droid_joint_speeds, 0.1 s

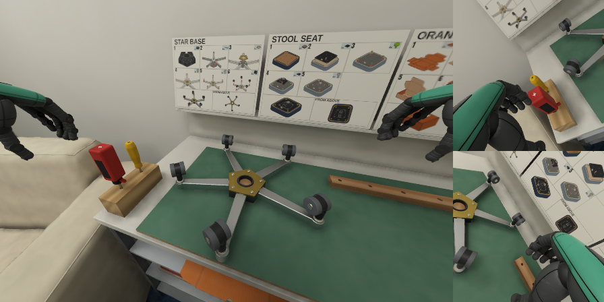R joints 121 88 -74 113 95 -86 15, 457 -365 284, 0 0 -100, 98 20 0, 67, tips 15 6 124, 21 87 126, 4 88 126, -12 88 122, -28 90 109. L joints 130 88 -84 113 95 -85 15, 461 364 283, -1 0 -100, -98 20 1, 62, tips 15 -8 124, 21 -85 126, 4 -85 125, -12 -86 122, -27 -88 109. Torso joints 173. Base. Head 0 20. Camera 191 0 436, 84 0 -54, 0 -100 0

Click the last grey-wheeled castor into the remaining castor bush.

done
